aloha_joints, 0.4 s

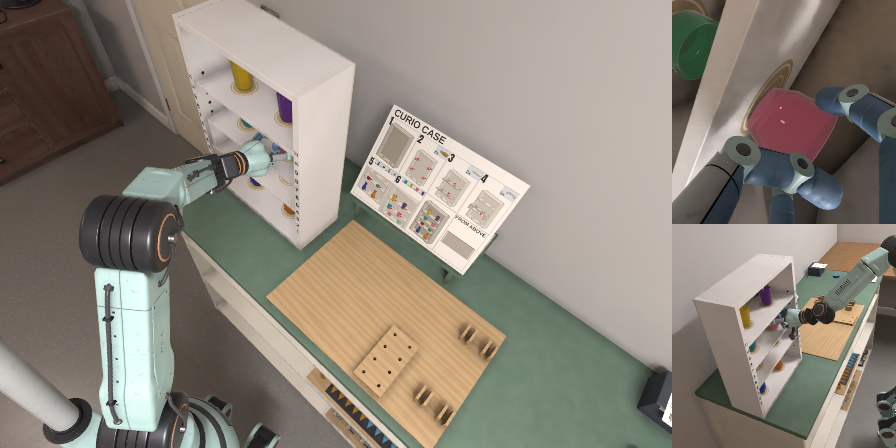R joints -24 18 104 70 -39 -51, 648 129 311, 90 -23 -37, 35 -13 93, 50, tips 0 28 103, 33 14 146, -32 16 146. Torso joints 264. Base. Camera 6 -301 1071, 54 21 -82, 45 -89 7
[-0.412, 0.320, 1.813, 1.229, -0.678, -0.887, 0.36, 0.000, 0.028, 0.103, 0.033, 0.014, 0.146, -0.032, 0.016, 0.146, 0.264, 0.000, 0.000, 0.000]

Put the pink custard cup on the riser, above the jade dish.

[-0.391, 0.349, 1.778, 1.212, -0.659, -0.882, 0.25, 0.000, 0.028, 0.102, 0.019, 0.012, 0.143, -0.018, 0.013, 0.142, 0.264, 0.000, 0.000, 0.000]
